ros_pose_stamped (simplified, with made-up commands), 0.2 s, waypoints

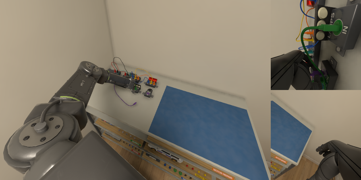R 343 -420 309, 0 0 -100, 100 1 0, 81, tips 13 -10 103, 18 89 104, 3 90 105, -11 90 102, -24 88 86. L 590 513 37, -6 70 -71, -99 -13 -5, 3, tips 13 -28 90, 15 -49 92, 5 -38 53, -8 -36 47, -19 -35 42. Base. Head 37 46. Camera 116 46 624, 56 42 -72, 60 -80 0
right_pose: {position: {x: 0.3434, y: -0.4205, z: 0.3093}, orientation: {x: 0.704, y: 0.710, z: 0.002, w: 0.001}}
right_gripper: {position: 0.0806}
right_thumb: {thumb_x: 0.0125, thumb_y: -0.0104, thumb_z: 0.1033}
right_index: {index_x: 0.0177, index_y: 0.0890, index_z: 0.1043}
right_middle: {middle_x: 0.0033, middle_y: 0.0896, middle_z: 0.1053}
right_ring: {ring_x: -0.0105, ring_y: 0.0899, ring_z: 0.1022}
right_little: {little_x: -0.0237, little_y: 0.0879, little_z: 0.0857}
left_pose: {position: {x: 0.5895, y: 0.5131, z: 0.0371}, orientation: {x: -0.702, y: 0.601, z: 0.273, w: 0.268}}
left_gripper: {position: 0.0029}
left_thumb: {thumb_x: 0.0130, thumb_y: -0.0280, thumb_z: 0.0904}
left_index: {index_x: 0.0154, index_y: -0.0489, index_z: 0.0924}
left_middle: {middle_x: 0.0054, middle_y: -0.0382, middle_z: 0.0530}
left_ring: {ring_x: -0.0083, ring_y: -0.0364, ring_z: 0.0471}
left_little: {little_x: -0.0188, little_y: -0.0355, little_z: 0.0424}
base: {forward: 0.0000, left: 0.0000, turn_left: 0.000}
head: {pan: 0.638, tilt: 0.799}

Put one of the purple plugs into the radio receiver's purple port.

right_pose: {position: {x: 0.3436, y: -0.4200, z: 0.3095}, orientation: {x: 0.704, y: 0.710, z: 0.001, w: 0.001}}
right_thumb: {thumb_x: 0.0125, thumb_y: -0.0103, thumb_z: 0.1033}
right_index: {index_x: 0.0178, index_y: 0.0890, index_z: 0.1043}
right_ring: {ring_x: -0.0106, ring_y: 0.0899, ring_z: 0.1022}
left_pose: {position: {x: 0.5893, y: 0.5142, z: 0.0337}, orientation: {x: -0.701, y: 0.602, z: 0.274, w: 0.266}}
left_gripper: {position: 0.0001}
left_thumb: {thumb_x: 0.0185, thumb_y: -0.0545, thumb_z: 0.0708}
left_index: {index_x: 0.0219, index_y: -0.0234, index_z: 0.0699}
left_ring: {ring_x: -0.0083, ring_y: -0.0365, ring_z: 0.0470}
left_little: {little_x: -0.0185, little_y: -0.0356, little_z: 0.0423}
base: {forward: -0.0001, left: 0.0000, turn_left: 0.000}
